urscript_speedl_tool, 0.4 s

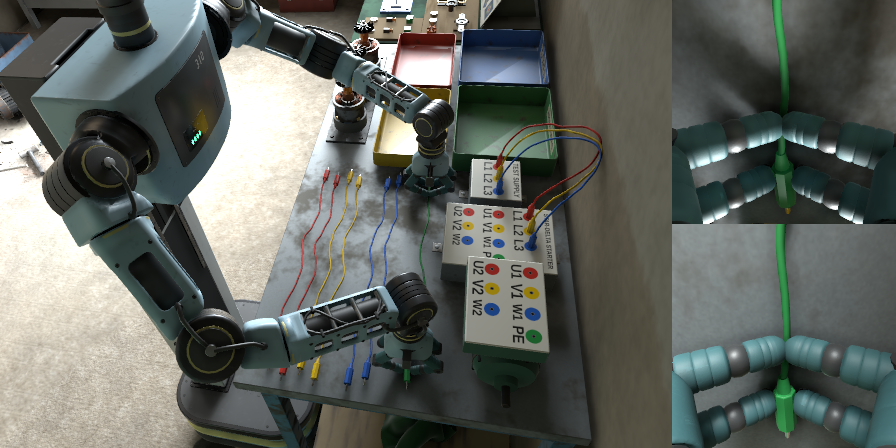R 52 902 434, 0 100 0, 99 0 -16, 0, tips 19 -6 109, 19 8 109, -19 12 108, -19 -12 108. L 144 901 879, 0 100 0, -99 0 16, 0, tips 19 5 109, 19 -8 109, -19 -12 108, -19 12 108. Base. Camera 894, -7 75 66, 100 9 0

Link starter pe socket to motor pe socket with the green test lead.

speedl(in_tool([-0.001, 0.000, -0.024, 0.00, 0.00, 0.00]), a=5) # right
rq_move(255) # right
set_thumb([0.000, 0.002, -0.001]) # right
set_index([0.000, -0.003, -0.002]) # right
set_middle([0.000, 0.000, 0.000]) # right
set_ring([0.000, 0.000, 0.000]) # right
speedl(in_tool([0.000, 0.000, -0.023, 0.00, 0.00, 0.00]), a=5) # left
rq_move(255) # left
set_thumb([0.000, -0.002, -0.002]) # left
set_index([0.000, 0.003, -0.002]) # left
set_middle([0.000, 0.003, -0.002]) # left
set_ring([0.000, -0.003, -0.002]) # left
set_base([0.000, 0.000, 0.000])
